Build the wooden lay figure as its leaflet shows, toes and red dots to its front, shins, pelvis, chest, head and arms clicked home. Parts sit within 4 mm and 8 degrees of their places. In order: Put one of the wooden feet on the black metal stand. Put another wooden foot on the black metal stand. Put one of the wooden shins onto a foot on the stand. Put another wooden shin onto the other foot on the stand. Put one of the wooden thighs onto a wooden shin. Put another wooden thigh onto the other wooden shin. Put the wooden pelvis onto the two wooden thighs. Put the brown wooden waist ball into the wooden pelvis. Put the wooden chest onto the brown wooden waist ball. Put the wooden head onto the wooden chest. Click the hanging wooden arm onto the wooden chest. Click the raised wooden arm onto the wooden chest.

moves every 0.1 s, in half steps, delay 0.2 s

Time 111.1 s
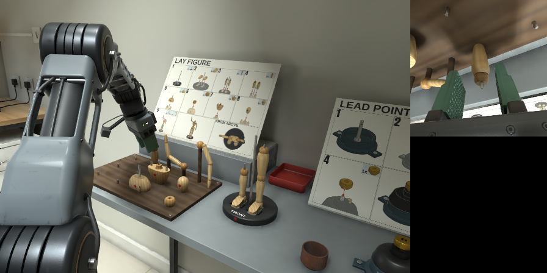C518 R459580463530594519444501583040e448509374

R502532501
R500516500
hold
hold
R500498500500500500460
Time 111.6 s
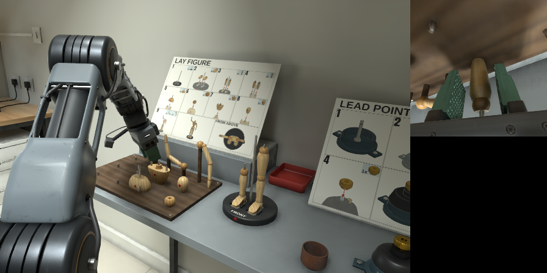C518 R459589464530594518447501585040e448512377

hold
R500500500
hold
hold
hold
hold
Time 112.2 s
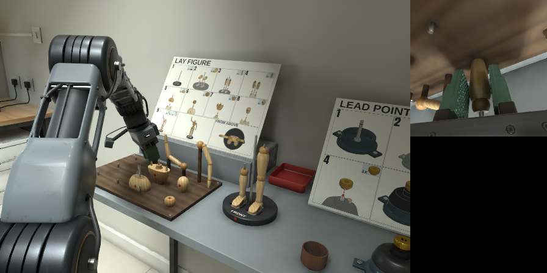C518 R459589464530594518447501585026e448512377

hold
R500480500
R500460497
R501446486502502501500
R505446468500506500500
R518446443500510500500
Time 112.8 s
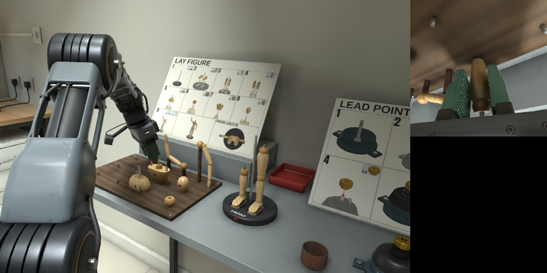C518 R459585464530594518447501585024e448510376

R533450421500512500500
R549454414500512500500
R559460417497514500500
R571464421497514500500
R577466426498514499500
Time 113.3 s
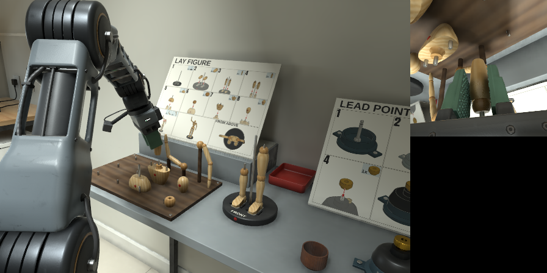C518 R467570446532593516455500589024e451497356

R584468434498514499500
R588472438498514499500
R595476443500514500500
R597480447500516500500
R600486452498518499500
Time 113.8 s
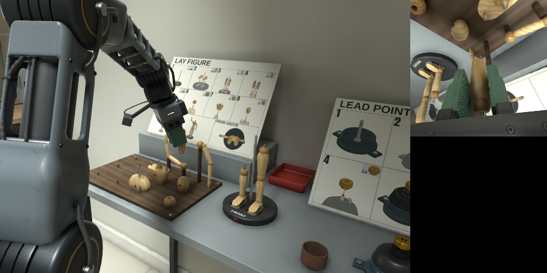C518 R488562428533594511467500594024e455491342

R602490456498518499500
R602494462500518500500
R598498464500518500500
R579498469498512499500
R554494477500506497500
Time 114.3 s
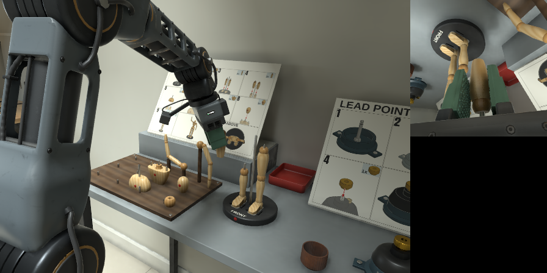C518 R511559417534594507480500598024e459491340

R527494488
R509498495
hold
R500500500
hold
